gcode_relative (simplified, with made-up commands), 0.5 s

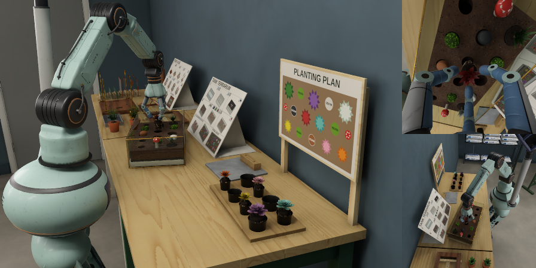R 366 421 149, 0 0 -100, 95 -31 0, 46, tips 0 -30 146, 27 15 146, -27 16 146. Base. Camera 60 -1293 626, 27 91 -32, 95 -30 -4

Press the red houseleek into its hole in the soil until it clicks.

G91 G1 X-1.2 Y-0.5 Z-35.4 A0.0 B0.0 C0.0 S30.9
